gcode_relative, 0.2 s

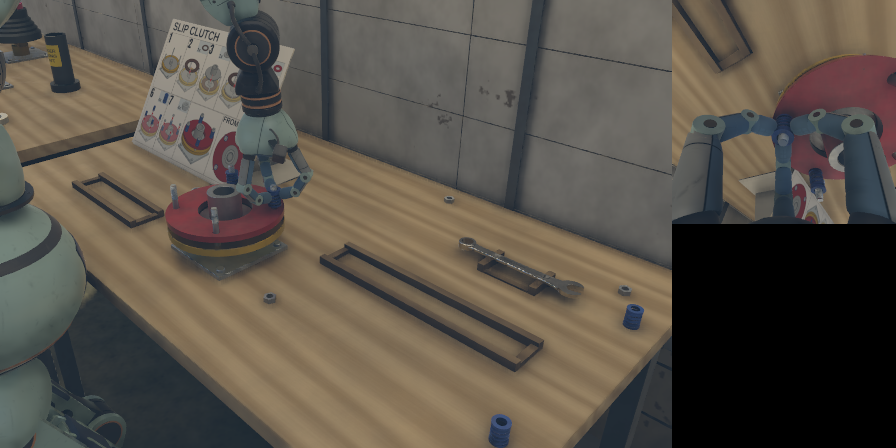R 344 -178 95, 7 -1 -100, -57 82 -5, 17, tips 0 -17 131, 15 8 132, -14 7 132. Base. Camera -210 -906 544, 60 64 -48, 72 -69 0

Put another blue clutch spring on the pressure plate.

G91 G1 X0.1 Y-0.1 Z-4.1 A0.0 B0.0 C0.0 S2.0
